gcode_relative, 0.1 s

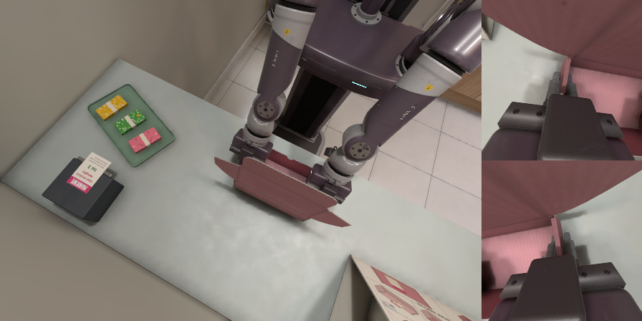R 492 -103 870, 50 1 -87, 1 -100 0, 11. L 488 104 876, 52 2 -85, 3 -100 0, 11. Base. Camera 687 -45 1488, -35 -12 -93, -47 88 7

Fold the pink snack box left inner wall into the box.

T1 G91 G1 X0.0 Y0.0 Z0.0 A0.0 B0.0 C0.0 S9.5
T2 G91 G1 X-0.8 Y-0.7 Z-3.4 A0.0 B0.0 C0.0 S9.7
